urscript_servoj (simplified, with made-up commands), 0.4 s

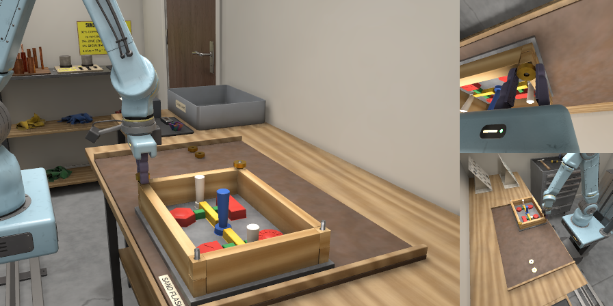R joints 15 18 -2 141 -4 24 -21, 363 -92 102, 1 0 -100, 9 100 0, 29. Torso joints 518. Base. Camera 161 -979 445, 39 86 -32, 91 -41 1
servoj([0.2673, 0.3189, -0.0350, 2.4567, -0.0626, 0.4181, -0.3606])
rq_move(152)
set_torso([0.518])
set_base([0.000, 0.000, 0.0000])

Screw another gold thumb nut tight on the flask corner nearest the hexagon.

servoj([0.0560, 0.3481, -0.2931, 2.4221, 0.1571, 0.4489, 0.3133])
rq_move(170)
